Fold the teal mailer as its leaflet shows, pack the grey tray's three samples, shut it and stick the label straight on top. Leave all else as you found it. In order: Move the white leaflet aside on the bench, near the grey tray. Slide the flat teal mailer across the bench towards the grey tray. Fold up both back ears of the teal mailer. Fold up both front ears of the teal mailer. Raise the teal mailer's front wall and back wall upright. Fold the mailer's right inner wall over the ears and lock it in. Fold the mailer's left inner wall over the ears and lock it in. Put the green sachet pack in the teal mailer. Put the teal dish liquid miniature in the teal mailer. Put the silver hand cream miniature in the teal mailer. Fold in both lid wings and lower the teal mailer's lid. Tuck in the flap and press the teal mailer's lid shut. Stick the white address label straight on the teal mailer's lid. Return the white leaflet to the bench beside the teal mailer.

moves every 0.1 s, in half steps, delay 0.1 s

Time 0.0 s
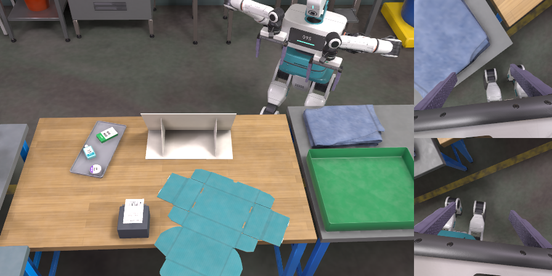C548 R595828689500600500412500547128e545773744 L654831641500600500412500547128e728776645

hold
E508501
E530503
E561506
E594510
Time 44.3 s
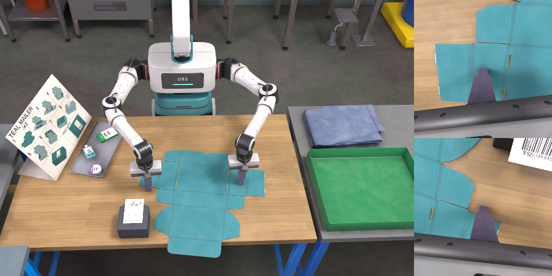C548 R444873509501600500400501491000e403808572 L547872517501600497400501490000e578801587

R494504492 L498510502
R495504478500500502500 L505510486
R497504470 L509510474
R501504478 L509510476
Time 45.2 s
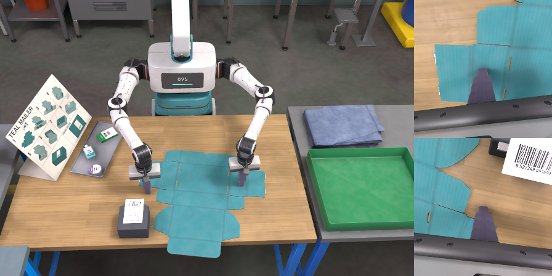C548 R443873505501600501400501491000e409808571 L548872515500600501400500490000e574802585

R506478498494508500500 L503476476486508499500
R512486502488516500500 L514486457476514499500
R516496503488518500500 L523496431472518501500
R520498501488518500500 L528500415472518501500
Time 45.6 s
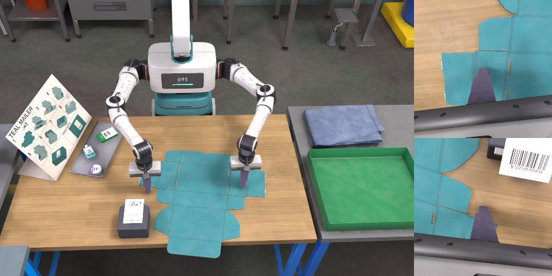C548 R444869504500600495400500498000e405806572 L550869508500599488400500498000e576801586

R518498501488518500500 L523500423470518501500
R516500503488516500500 L516502445472518501500
R512516504494510500500 L507514472482510499500e519504513
R510530504 L498528494
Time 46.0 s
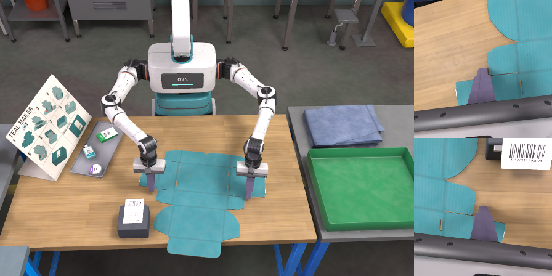C548 R448870505499599486401501511000e402806573 L554869493496595469401500511000e578804586

R508524508500500500500 L492524508498500500500
R506508512 L493510516
R505506514502498500500 L493508520
R506508510 L495508520506498500500
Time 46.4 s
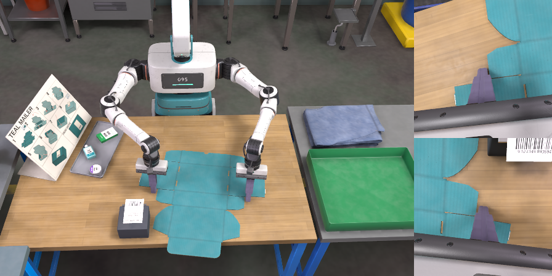C548 R449873506499599485401501512000e401807573 L553872494497594466401500511000e580804588

R506508508504496500500 L497508522508496500500
R504508506506492498500 L499508526510494500500
R502508506506492498500 L499508528510494500500
R500508506506492500500 L497508530510494498500
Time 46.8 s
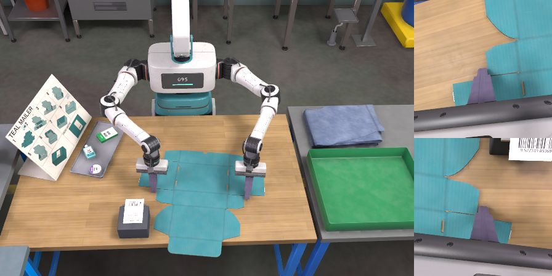C548 R449873506500599487400501508000e401807573 L553872498497595470400500508000e581803589

R496508506506492500500 L495508532510494498500
R492508506506492500500 L495508532510492500500
R488508505506492500500 L493508532510492500500
R486508505506492500500 L491508534512492500500
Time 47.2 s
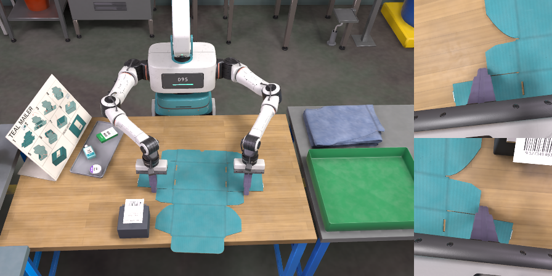C548 R449873507501599489400501502000e401807573 L552872504499597474400500502000e583802590

R482508505506494502500 L487508533512494500500
R480508503504494502500 L485508531510494498500
R478508503504492502500 L485508533510492500500
R478508501504492502500 L483508533510492500500
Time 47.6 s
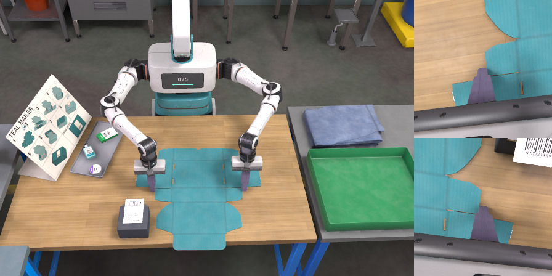C548 R447873507502600491400502497000e400807573 L550873510501598480400500497000e583801590

R480508501504494502500 L483508531510494500500
R480508501504494502500 L483508529510494500500
R482508501 L485508525508496502500
R484506499502498502500 L489506520510498502500
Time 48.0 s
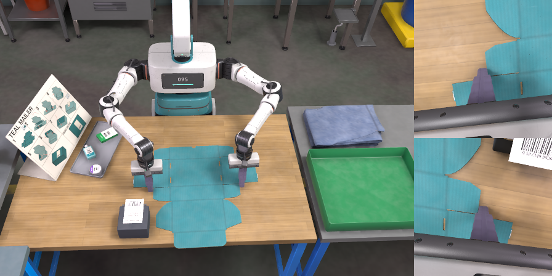C548 R445873508502600494400502492000e399808573 L547873515502599484400501492000e583800591

R486504489504498504500 L498504504518498503500
R491500478506498502500 L505502486524500501500
R497502474508498502500 L507502478520500501500
R499504482508500502500 L503504484512500502500
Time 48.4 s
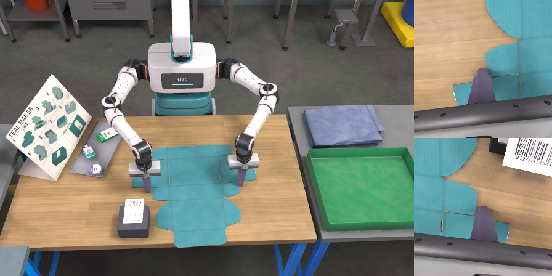C548 R443873505501600497400501492000e407808572 L547873514501600497400500491000e574802585

hold
hold
R500502496
hold
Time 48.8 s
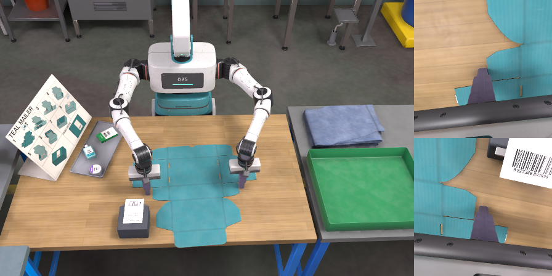C548 R443873503500600500400500492000e411809571 L548873513500600500400500491000e572803583

hold
R510502500 L490502494
R518500501 L480500491500502500500
R516500503 L482496493
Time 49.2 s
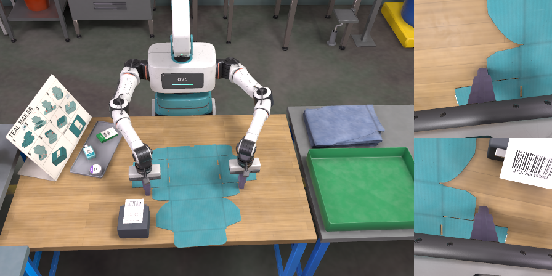C548 R444873503500600500400500492000e412808571 L547873512500600500400500491000e570803583

L490492498
R510500502500500498500 L488484500
L488476500
L484472499
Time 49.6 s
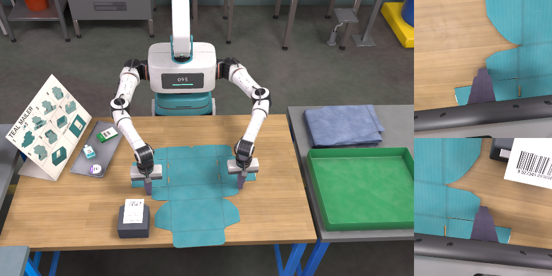C548 R444873503499600500400499493000e412808571 L546871511501600500400501492000e569802582

L480470499
L476470499
L474474499
L480486499
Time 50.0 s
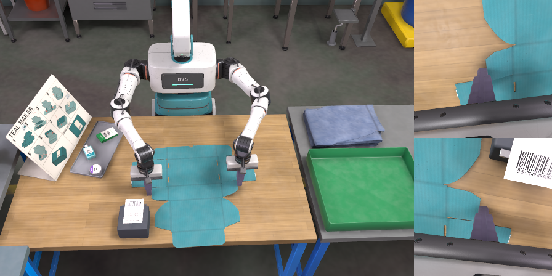C548 R444873503499600500400499493000e412808571 L544864511501600500400501492000e567799582

R510500500 L484494499
L470488499
L452476496
L432478495
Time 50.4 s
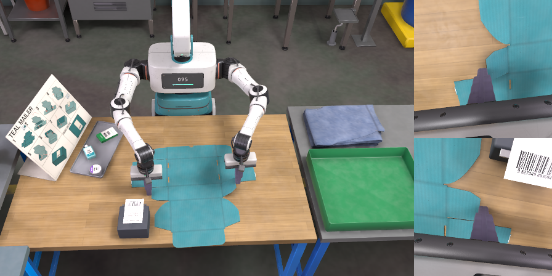C548 R444873503499600500400499493000e412808571 L541860511501600500400501491000e564797581

L422490495
L432498493500500510500
L436504493499500520500
L440520496497498524500e506512498
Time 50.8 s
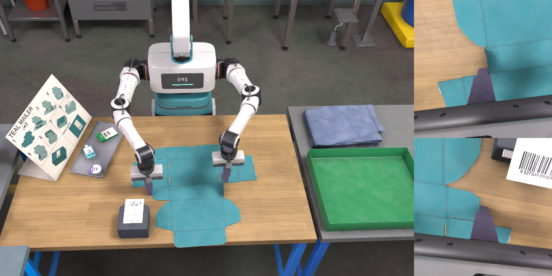C548 R445873503500600500400500492000e412809571 L526858510496600500400496492000e556798579

L442534496497500524500e512518500
L454544496497500524500
L466550497499500522500
L482544497499500514500
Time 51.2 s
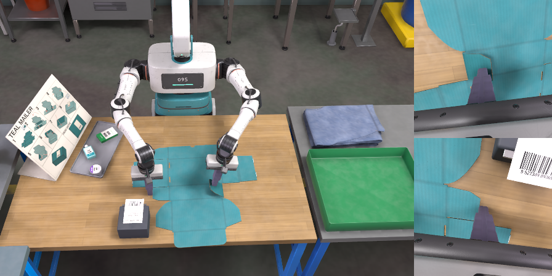C548 R445873503500600500400500492000e412809571 L514866509478598498403478492000e560804579

L490532500
R504500500 L496516500
R508500500
R508498500
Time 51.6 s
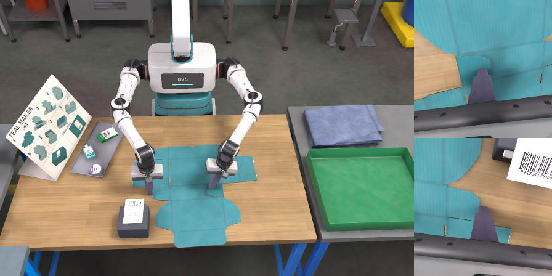C548 R445873503500600500400500492000e413808571 L513871509474597498404474492000e560806579

R508494500
R508486500
R510478500
R514472501
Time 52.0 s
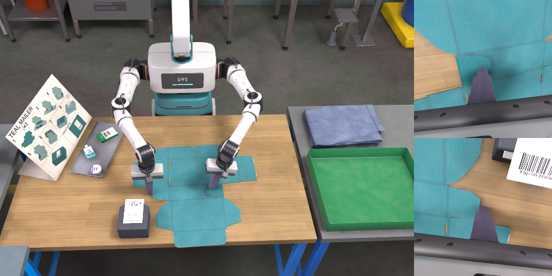C548 R446871503500600500400500492000e413807571 L513871509475597498404474492000e560806579

R516470503
R522470503
R524476503
R520488501
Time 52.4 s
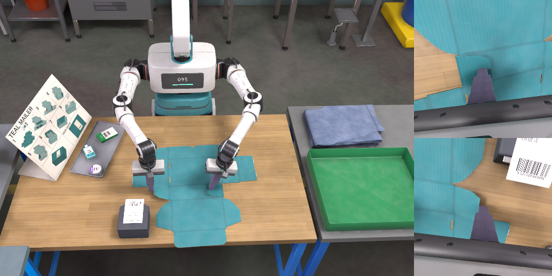C548 R448864504499600500400499493000e416804571 L513871509475597498404475492000e560806579

R520498501
R532492503
R550482504
R568482507
